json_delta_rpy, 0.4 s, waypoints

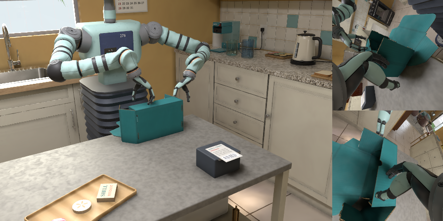R 451 -60 174, -12 -20 -97, 48 84 -23, 54, tips 13 6 105, 18 74 105, 3 72 105. L 423 177 118, 31 -4 -95, 1 100 -3, 52, tips 12 -6 105, 17 -72 105, 3 -71 105. Base. Camera 1636 -644 605, -81 48 -34, 52 85 -3

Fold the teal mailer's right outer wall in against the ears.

{"right": {"position": {"x": 1.5, "y": -0.5, "z": -11.2}, "rotation": {"roll": -1.3, "pitch": 0.9, "yaw": -0.2}, "grip": 0.82, "thumb": {"thumb_x": 0.0, "thumb_y": -0.1, "thumb_z": 0.0}, "index": {"index_x": 1.0, "index_y": 9.7, "index_z": -1.0}, "middle": {"middle_x": -0.7, "middle_y": 13.2, "middle_z": 0.9}}, "left": {"position": {"x": -5.6, "y": -0.9, "z": -0.5}, "rotation": {"roll": 0.1, "pitch": -0.3, "yaw": 0.0}, "grip": 0.67, "thumb": {"thumb_x": -0.2, "thumb_y": -0.6, "thumb_z": 0.0}, "index": {"index_x": 0.0, "index_y": 0.3, "index_z": 0.5}, "middle": {"middle_x": 0.0, "middle_y": -3.2, "middle_z": 0.1}}, "base": {"forward": 0.1, "left": 0.0, "turn_left": 0.0}}
